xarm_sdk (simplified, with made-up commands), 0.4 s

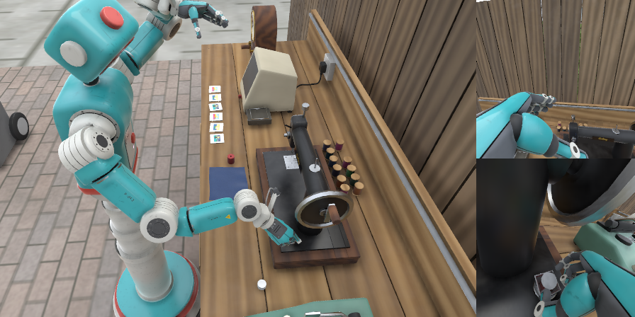R 487 -219 69, 39 31 -87, 62 -79 0, 18, tips 10 12 72, 10 50 73, 4 28 48, -7 27 44, -14 25 40. L 318 95 479, 51 -63 -58, -84 -52 -16, 63, tips 10 8 81, 14 -69 82, 3 -70 83, -8 -70 80, -19 -69 68. Camera 324 -684 820, 5 71 -71, 100 -7 -1
right.set_servo_cartesian([487.4, -218.6, 68.7, -179.9, -29.9, 38.1])
right.set_gripper_position(236)
right.move_thumb(10.3, 11.7, 71.8)
right.move_index(10.5, 49.9, 73.1)
right.move_middle(3.7, 28.3, 48.4)
right.move_ring(-6.6, 26.5, 44.0)
right.move_little(-14.3, 25.4, 39.7)
left.set_servo_cartesian([318.3, 95.2, 479.4, -164.2, -52.8, -70.8])
left.set_gripper_position(850)
left.move_thumb(9.9, 7.6, 81.4)
left.move_index(13.9, -69.4, 82.1)
left.move_middle(2.6, -69.7, 82.7)
left.move_ring(-8.3, -70.2, 80.2)
left.move_little(-18.6, -68.6, 67.6)

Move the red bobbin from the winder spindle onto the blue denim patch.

right.set_servo_cartesian([489.4, -217.2, 58.5, -179.9, -30.0, 38.1])
right.set_gripper_position(239)
right.move_thumb(10.4, 11.5, 71.8)
right.move_index(9.9, 50.5, 72.9)
right.move_middle(3.7, 28.3, 48.5)
right.move_little(-14.2, 25.4, 39.8)
left.set_servo_cartesian([317.8, 95.1, 479.6, -164.1, -52.8, -70.9])
